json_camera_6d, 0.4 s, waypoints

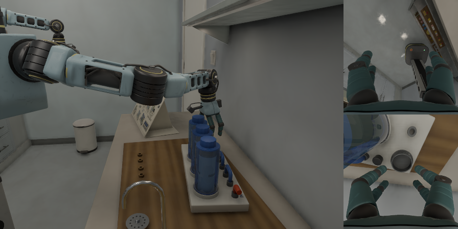R 164 66 907, 15 92 36, -31 -30 90, 56, tips 19 -36 131, 19 36 131, -19 36 131, -19 -36 131. L -593 -244 1201, 0 95 31, 84 17 -52, 112, tips 19 66 131, 19 -66 131, -19 -66 131, -19 66 131. Base. Camera 470, 0 -95 -32
{"right": {"position": [0.164, 0.066, 0.907], "rotation": [-0.939, 0.247, -0.239, -0.309, -0.303, 0.902], "gripper": 0.056, "thumb": [0.019, -0.036, 0.131], "index": [0.019, 0.036, 0.131], "middle": [-0.019, 0.036, 0.131], "ring": [-0.019, -0.036, 0.131]}, "left": {"position": [-0.593, -0.244, 1.201], "rotation": [0.544, -0.265, 0.796, 0.839, 0.169, -0.517], "gripper": 0.112, "thumb": [0.019, 0.066, 0.131], "index": [0.019, -0.066, 0.131], "middle": [-0.019, -0.066, 0.131], "ring": [-0.019, 0.066, 0.131]}, "base": [0.000, 0.000, 0.000]}

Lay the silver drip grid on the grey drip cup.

{"right": {"position": [0.145, -0.026, 0.796], "rotation": [-0.957, 0.197, -0.211, -0.265, -0.310, 0.913], "gripper": 0.045, "thumb": [0.018, -0.032, 0.131], "index": [0.019, 0.030, 0.131], "middle": [-0.019, 0.031, 0.131], "ring": [-0.019, -0.031, 0.131]}, "left": {"position": [-0.593, -0.244, 1.201], "rotation": [0.544, -0.266, 0.796, 0.839, 0.168, -0.518], "gripper": 0.112, "thumb": [0.019, 0.066, 0.131], "index": [0.019, -0.066, 0.131], "middle": [-0.019, -0.066, 0.131], "ring": [-0.019, 0.066, 0.131]}, "base": [0.000, 0.000, 0.000]}
